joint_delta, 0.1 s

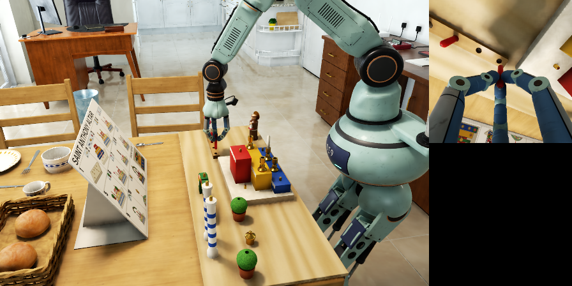R joints 21 37 105 6 30 -115, 444 -178 94, 1 0 -100, 2 100 0, 5, tips 0 -11 146, 9 5 146, -10 5 146. Torso joints 284. Base. Camera 636 922 663, -15 -87 -47, -98 18 -2

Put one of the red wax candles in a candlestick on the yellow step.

R480441537492523527495t500507496i491495494m510494495
